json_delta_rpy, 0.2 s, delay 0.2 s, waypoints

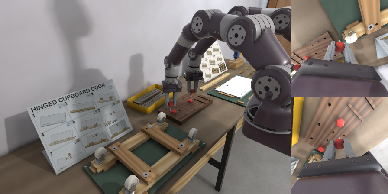R 535 -159 136, 0 0 -100, -65 -76 0, 29. L 523 53 141, 0 0 -100, 62 79 0, 29. Base. Camera -21 733 636, 65 -60 -47, -69 -73 -3

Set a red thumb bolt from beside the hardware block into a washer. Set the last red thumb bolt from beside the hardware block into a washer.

{"right": {"position": {"x": 29.0, "y": 49.1, "z": 23.4}, "rotation": {"roll": 0.1, "pitch": -0.1, "yaw": 29.1}, "grip": 0.00}, "left": {"position": {"x": 12.3, "y": 21.7, "z": 13.3}, "rotation": {"roll": 0.2, "pitch": -0.1, "yaw": 49.0}, "grip": 0.00}, "base": {"forward": 0.0, "left": -0.7, "turn_left": 0.0}}
